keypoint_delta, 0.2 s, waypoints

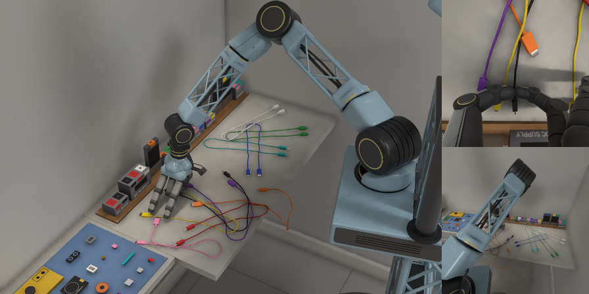R -173 1466 1626, -7 100 -4, -47 -6 -88, 0, tips 0 -13 158, 30 125 157, 0 7 161, -30 124 157. Base. Camera 2290, -1 61 79, 100 2 0

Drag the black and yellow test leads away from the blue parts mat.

R499500499500500500500500500t500503500i500499501m500494498r500499501 B500500500
